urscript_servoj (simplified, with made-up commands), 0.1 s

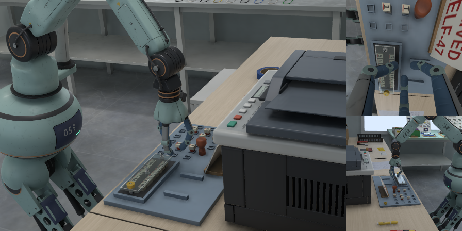R joints 9 36 99 2 38 16, 486 -76 103, -2 0 -100, 90 -44 -2, 31, tips 0 -24 146, 21 12 146, -21 12 146. Torso joints 272. Base. Camera 1126 -1231 811, -44 80 -42, 89 44 -9
servoj([0.1491, 0.6287, 1.7356, 0.0342, 0.6597, 0.2807])
rq_move(199)
set_thumb([0.000, -0.024, 0.146])
set_index([0.021, 0.012, 0.146])
set_middle([-0.021, 0.012, 0.146])
set_torso([0.272])
set_base([0.000, 0.000, 0.0000])

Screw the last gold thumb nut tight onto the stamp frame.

servoj([0.0703, 0.6464, 1.6776, 0.0194, 0.7028, -0.0828])
rq_move(198)
set_thumb([0.000, -0.023, 0.147])
set_middle([-0.021, 0.012, 0.147])
set_base([0.000, 0.000, -0.0001])
